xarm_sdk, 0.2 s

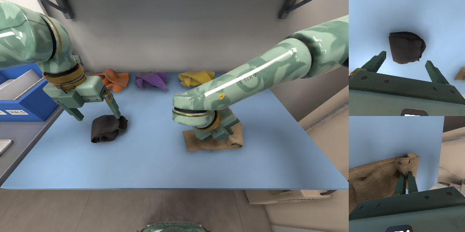R 446 -175 836, 15 -68 -72, 15 -70 69, 8. L 475 236 890, 0 -1 -100, 8 -100 1, 105. Base. Head 0 50. Camera 241 0 1166, 64 0 -77, 0 -100 0
right.set_servo_cartesian([446.4, -175.3, 836.0, 136.1, -0.2, 12.3])
right.set_gripper_position(59)
left.set_servo_cartesian([475.5, 236.4, 890.0, 179.5, 0.0, 4.4])
left.set_gripper_position(814)
base.move(0.0, 0.0, 0.0)
head.move(0.0, 50.0)

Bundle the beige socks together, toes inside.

right.set_servo_cartesian([446.0, -173.2, 837.4, 136.1, -0.2, 12.8])
right.set_gripper_position(175)
left.set_servo_cartesian([475.4, 236.4, 890.1, 179.5, 0.0, 4.4])
base.move(0.1, 0.1, 0.0)
